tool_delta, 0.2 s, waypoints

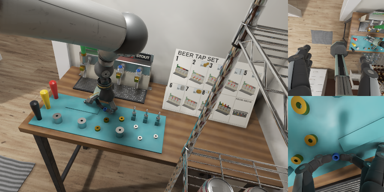R -104 671 636, 0 100 -1, -84 1 54, 17, tips 0 -18 128, 23 103 129, 0 16 130, -23 102 130. L -573 128 760, 0 100 0, 98 0 -17, 126, tips 0 76 145, 23 -74 147, 0 -74 147, -23 -74 147. Base. Camera 671, 8 66 75, 99 -12 0

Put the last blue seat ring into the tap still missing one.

R501500502500500500497t500502499i500495504m500496498r500496503 L500500500500500500500 B500500500
